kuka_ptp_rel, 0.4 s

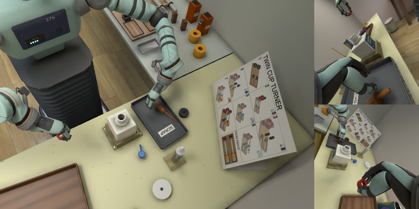R joints 107 76 -89 120 -105 53 -166, 483 -130 247, 0 0 -100, 72 69 0, 18, tips 13 23 105, 18 54 105, 3 53 105. L joints 28 60 -20 104 110 -73 -20, 474 251 66, 5 -10 -99, -41 91 -11, 29, tips 14 -18 105, 17 -60 106, 4 -60 106. Torso joints 219. Base. Camera 842 -106 973, -33 36 -87, 59 80 10

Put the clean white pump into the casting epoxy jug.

R: GRIP(2.3)
L: PTP_REL {A1 2.30, A2 -1.08, A3 2.36, A4 -6.56, A5 8.49, A6 2.11, A7 5.07}
L: GRIP(32.5)
L: SET_thumb({thumb_x -1.0, thumb_y -0.2, thumb_z 0.0})
L: SET_middle({middle_x -1.0, middle_y -0.3, middle_z 0.0})
